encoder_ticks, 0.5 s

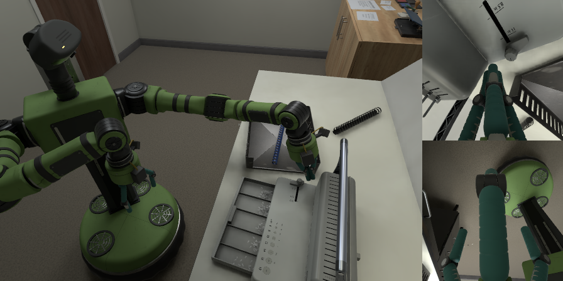R joints 100 0 -77 86 -81 103 -92, 405 81 114, 0 0 -100, 0 -100 0, 102. L joints 83 51 -47 42 51 -89 -76, 595 584 82, 31 21 -93, -79 -49 -38, 2. Torso joints 498. Camera 922 86 722, -67 33 -67, 48 88 -5
3183,2053,1171,3027,1128,3226,998,102,2993,2630,1513,2528,2629,1030,1187,2,498

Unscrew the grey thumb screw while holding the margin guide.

3184,2053,1172,3027,1128,3226,999,102,2932,2672,1492,2611,2677,1047,1246,0,498
